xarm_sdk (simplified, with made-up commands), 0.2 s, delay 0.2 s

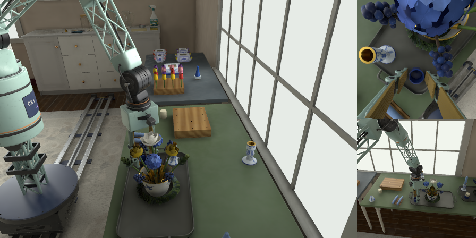R 742 -416 35, 0 1 -100, -88 -48 -1, 59. Base. Camera 849 -1296 689, 4 88 -48, 100 -6 -3
arm.set_servo_cartesian([742.0, -415.8, 35.3, -179.7, 0.4, -61.2])
arm.set_gripper_position(283)
base.move(0.0, 0.0, 0.0)

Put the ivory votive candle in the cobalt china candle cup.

arm.set_servo_cartesian([741.8, -415.7, 44.2, -179.7, 0.4, -61.2])
arm.set_gripper_position(302)
base.move(0.0, -0.2, 0.0)
